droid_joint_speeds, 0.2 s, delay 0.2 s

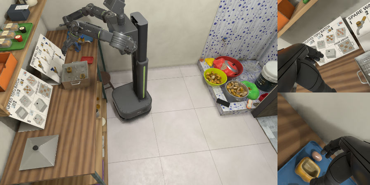R joints 78 75 -101 61 59 -69 97, 428 -701 74, 0 0 -100, -15 -99 0, 54, tips 12 6 105, 20 72 106, 5 73 105, -8 34 55, -18 32 50. L joints 151 39 -122 108 104 -69 62, 488 141 436, 0 0 -100, -100 0 0, 81, tips 13 10 103, 18 -89 104, 3 -90 105, -11 -90 102, -24 -88 86. Torso joints 741. Base. Camera 476 1242 1266, -25 -55 -80, -91 42 0

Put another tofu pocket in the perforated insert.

[0.00, -0.01, 0.00, -0.01, 0.00, 0.00, 0.00, 0.33, 0.000, 0.000, 0.000, 0.000, 0.000, 0.000, 0.000, 0.000, 0.000, 0.000, 0.000, 0.000, 0.000, 0.000, 0.000, 0.00, 0.00, 0.00, 0.00, 0.00, 0.00, 0.00, 0.00, 0.000, 0.000, 0.000, 0.000, 0.000, 0.000, 0.000, 0.000, 0.000, 0.000, 0.000, 0.000, 0.000, 0.000, 0.000, 0.000, 0.000, 0.000, 0.00]
